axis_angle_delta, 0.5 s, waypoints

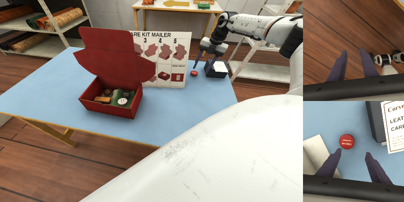R 474 -611 75, 8 6 -100, -89 -45 -10, 67. L 439 420 167, 0 0 -100, 3 -100 0, 35. Base. Head -32 52. Camera 134 -40 491, 53 -33 -78, -52 -85 0

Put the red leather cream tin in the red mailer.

right position: 2.0 -0.5 -1.3; rotation: -0.70 -0.71 0.05 1.3
left rotation: -0.78 -0.59 0.22 0.2
base: 0.0 0.0 0.0
head: 0.1 0.0
